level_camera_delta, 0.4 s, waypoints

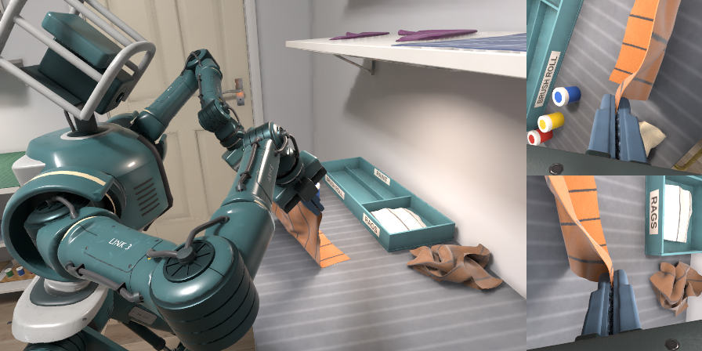R 86 341 619, 45 81 36, 74 -57 35, 2. L -12 342 817, 56 82 12, -74 57 -36, 2. Base. Camera 498, -3 39 92, 100 7 0

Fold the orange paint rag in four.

R476527489493500516498 L476527488492500516498
